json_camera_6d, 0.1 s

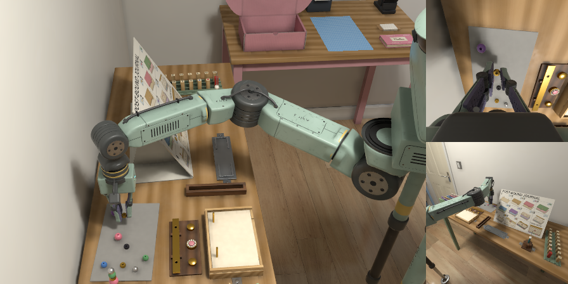R -234 182 1176, 0 76 65, 100 -5 6, 13. Base. Camera 1760, 0 -76 -65
{"arm": {"position": [-0.234, 0.182, 1.176], "rotation": [-0.081, -0.647, 0.758, 0.997, -0.053, 0.062], "gripper": 0.013}, "base": [0.000, 0.000, 0.000]}

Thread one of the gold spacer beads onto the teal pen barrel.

{"arm": {"position": [-0.205, 0.136, 1.176], "rotation": [-0.116, -0.644, 0.756, 0.993, -0.076, 0.088], "gripper": 0.010}, "base": [0.000, 0.000, 0.000]}
